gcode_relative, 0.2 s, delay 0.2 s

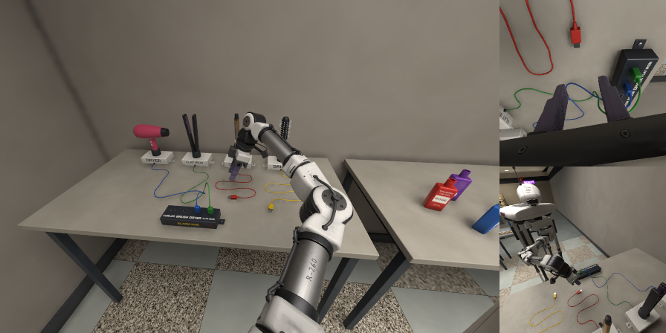R 817 -195 136, 10 38 -92, -97 24 -1, 40. Base. Camera 252 -34 551, 77 -32 -55, -39 -92 0

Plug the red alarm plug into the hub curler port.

G91 G1 X1.5 Y-9.8 Z-20.7 A4.5 B-1.5 C-4.6 S39.8
